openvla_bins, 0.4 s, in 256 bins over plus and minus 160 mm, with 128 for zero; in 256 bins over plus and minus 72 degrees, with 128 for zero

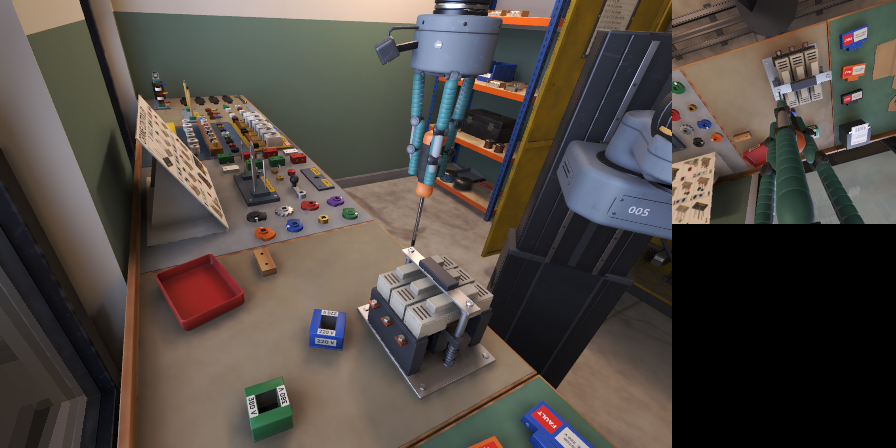R 141 -83 502, -4 85 52, 80 34 -50, 31. Base. Camera 1345, 4 -84 -54

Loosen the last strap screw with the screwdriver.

128 131 130 125 186 165 39 128 128 128
